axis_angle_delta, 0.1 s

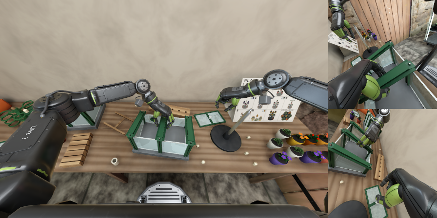R 471 -298 234, 0 1 -100, 53 85 1, 15, tips 15 25 124, 15 67 126, 6 44 74, -10 40 66, -21 39 59. L 414 4 162, -30 4 -95, 13 99 0, 37, tips 15 -20 124, 24 -72 126, 6 -73 125, -10 -43 56, -22 -42 51. Base. Head 0 49. Camera 102 -2 649, 66 0 -75, 0 -100 0

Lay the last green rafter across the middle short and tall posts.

right position: 0.0 0.0 0.0; rotation: -0.67 -0.74 0.02 0.1; gripper: 1.5; thumb: 0.0 0.1 0.1; index: 0.0 0.0 0.0; middle: 0.0 0.0 0.0; little: 0.0 0.0 0.0
left position: 0.0 0.0 0.0; gripper: 3.7; thumb: 0.0 0.2 0.0; index: 0.0 -0.1 0.0; middle: 0.0 -0.1 0.0; ring: 0.0 0.1 0.0; little: 0.0 0.0 0.0
base: 0.0 0.0 0.0
